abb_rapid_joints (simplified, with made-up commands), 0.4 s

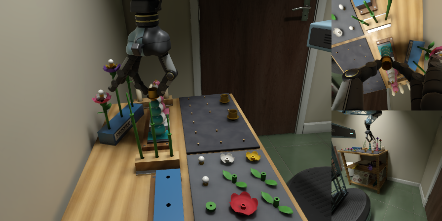R joints -47 76 80 79 103 -82 -109, 154 800 985, 3 4 -100, 60 80 5, 25, tips 0 -25 175, 30 116 165, 0 23 177, -30 116 164. Torso joints 553. Base. Camera -502 951 1252, 86 -24 -46, -31 -94 -10
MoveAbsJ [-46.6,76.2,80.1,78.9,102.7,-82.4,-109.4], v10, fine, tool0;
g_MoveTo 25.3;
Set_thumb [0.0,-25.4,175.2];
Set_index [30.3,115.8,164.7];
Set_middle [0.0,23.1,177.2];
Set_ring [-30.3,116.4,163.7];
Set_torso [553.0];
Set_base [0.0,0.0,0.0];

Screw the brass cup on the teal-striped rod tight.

MoveAbsJ [-48.4,74.1,76.7,77.0,106.0,-82.1,-71.5], v40, fine, tool0;
g_MoveTo 10.0;
Set_thumb [0.0,-15.7,172.5];
Set_index [30.3,108.1,169.9];
Set_middle [0.0,9.3,173.4];
Set_ring [-30.3,104.0,171.9];
Set_base [-0.3,0.0,0.0];
